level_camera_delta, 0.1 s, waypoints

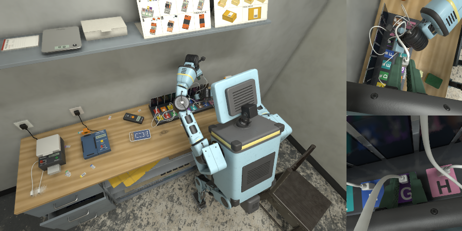R 292 1177 1154, -26 80 54, 91 2 41, 21. L 242 830 1025, 38 88 27, 44 8 -89, 10. Base. Camera 2036, 5 78 62, 100 -6 0

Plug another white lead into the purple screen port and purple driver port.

R499500500 L499500501500500500490 B500500500
